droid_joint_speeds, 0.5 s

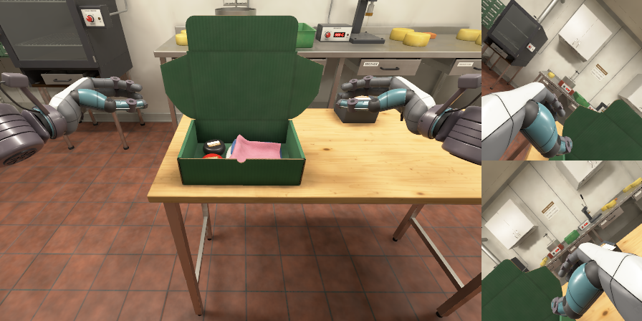R joints 103 76 -70 118 16 -17 145, 800 -255 195, 45 87 -22, 89 -43 13, 48, tips 21 24 153, 30 92 155, 6 92 155. L joints 85 72 -49 118 30 -21 128, 803 251 192, 46 -86 -22, -89 -45 -11, 47, tips 21 -24 153, 30 -92 155, 6 -92 154. Torso joints 289. Base. Head 0 37. Camera 262 0 412, 80 0 -60, 0 -100 0

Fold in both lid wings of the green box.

[-0.60, -0.40, 0.72, -0.22, -0.18, -0.19, 0.18, 0.60, 0.000, 0.000, 0.000, 0.000, 0.000, 0.000, 0.000, 0.000, 0.000, -0.20, -0.39, 0.27, -0.23, -0.41, -0.10, 0.41, 0.60, 0.000, 0.000, 0.000, 0.000, 0.000, 0.000, 0.000, 0.000, 0.000, 0.001, 0.000, 0.000, 0.000, 0.00, 0.00]
